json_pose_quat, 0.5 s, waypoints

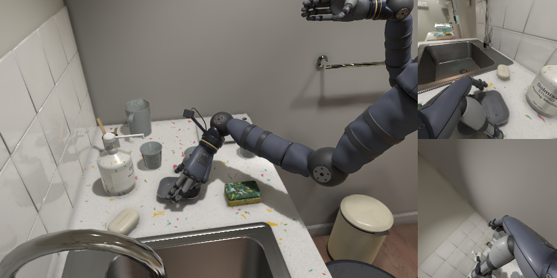R 431 36 459, 15 98 -14, 99 -14 9, 96, tips 15 -12 123, 21 106 124, 4 106 125, -13 107 122, -28 104 102. L 549 500 37, 46 43 -78, 68 -73 0, 96, tips 15 12 123, 23 -106 124, 6 -106 125, -10 -40 66, -21 -39 60. Camera 9 872 638, 60 -57 -57, -69 -72 -1
{"right": {"position": [0.431, 0.036, 0.459], "rotation": [0.403, -0.551, -0.517, -0.517], "gripper": 0.096, "thumb": [0.015, -0.012, 0.123], "index": [0.021, 0.106, 0.124], "middle": [0.004, 0.106, 0.125], "ring": [-0.013, 0.107, 0.122], "little": [-0.028, 0.104, 0.102]}, "left": {"position": [0.549, 0.500, 0.037], "rotation": [0.123, -0.878, -0.345, -0.309], "gripper": 0.096, "thumb": [0.015, 0.012, 0.123], "index": [0.023, -0.106, 0.124], "middle": [0.006, -0.106, 0.125], "ring": [-0.010, -0.040, 0.066], "little": [-0.021, -0.039, 0.060]}}

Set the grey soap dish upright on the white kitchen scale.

{"left": {"position": [0.549, 0.499, 0.024], "rotation": [0.123, -0.878, -0.345, -0.310], "little": [-0.021, -0.038, 0.060]}}
